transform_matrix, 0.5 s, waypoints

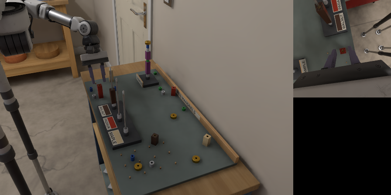R 513 30 102, 1 -44 -90, -100 -2 0, 36. Base. Camera 390 -927 685, 28 76 -58, 94 -34 0
matrix: 0.018 -1.000 0.008 0.513 -0.899 -0.020 -0.437 0.030 0.437 0.001 -0.900 0.102; gripper: 0.036
base: 0.000 0.000 0.000

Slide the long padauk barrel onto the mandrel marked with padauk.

matrix: 0.020 -1.000 0.009 0.514 -0.899 -0.022 -0.436 0.030 0.437 0.001 -0.900 0.073
